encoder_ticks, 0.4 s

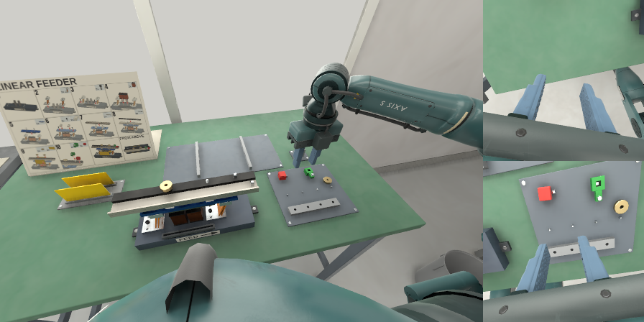R joints 83 57 -80 111 -91 96 50, 423 -252 134, -1 0 -100, 7 -100 0, 38. L joints 122 89 -101 118 100 -108 4, 329 413 233, 1 0 -100, -43 -90 -1, 45. Torso joints 379. Base. Head -11 45. Camera 109 -16 489, 69 -14 -71, -19 -98 0
2993,2701,1140,3316,1009,3140,2615,38,3434,3065,902,3390,3186,820,2099,45,379,0,0,2048,1922,2560

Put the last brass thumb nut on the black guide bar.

2916,2813,1122,3247,955,3048,2324,38,3434,3064,902,3390,3186,820,2099,45,379,0,0,2048,1922,2560
